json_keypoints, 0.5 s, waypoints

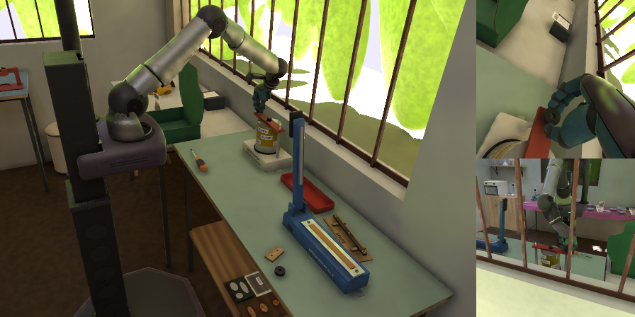R 635 206 202, -1 0 -100, 13 99 0, 22, tips 14 28 124, 23 65 125, 6 65 124, -10 40 63, -21 40 57. Base. Camera -115 -1079 803, 39 77 -50, 90 -44 3
{"arm": {"points": [635.6, 205.9, 322.3, 632.2, 184.8, 202.4, 637.8, 226.4, 202.3], "thumb": [13.5, 28.0, 123.8], "index": [23.3, 65.2, 124.7], "middle": [6.4, 64.9, 124.2], "ring": [-9.6, 40.2, 62.6], "little": [-20.9, 39.5, 56.6]}, "base": [0.0, 0.0, 0.000]}

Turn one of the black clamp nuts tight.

{"arm": {"points": [634.5, 206.7, 322.4, 621.2, 201.0, 202.5, 646.4, 210.2, 202.3], "thumb": [16.8, 44.6, 119.8], "index": [22.3, 58.3, 122.8], "middle": [5.7, 58.3, 122.5], "ring": [-9.5, 41.1, 57.1], "little": [-21.3, 40.8, 52.6]}, "base": [0.1, 0.1, 0.000]}
